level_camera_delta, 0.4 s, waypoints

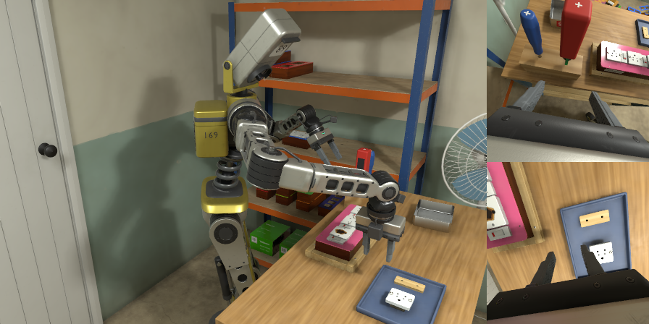R 350 608 910, 9 99 13, 81 0 -58, 49. L 343 552 1466, 48 79 -39, -62 0 -78, 86. Base. Camera 715, 0 36 93, 100 1 0

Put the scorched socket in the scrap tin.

R465490612522500484514 L500500500 B500500500
